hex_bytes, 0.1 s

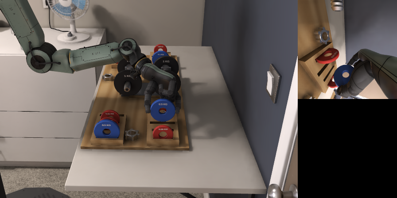R 53 627 1076, -1 58 -82, 100 0 -1, 54, tips 21 6 149, 21 104 150, 8 52 80, -14 49 72. Base. Camera 738, 0 48 88, 100 -1 0

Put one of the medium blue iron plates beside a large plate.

8107E36DD7E77F8811AA4800800800800800800800800800800800800800800800
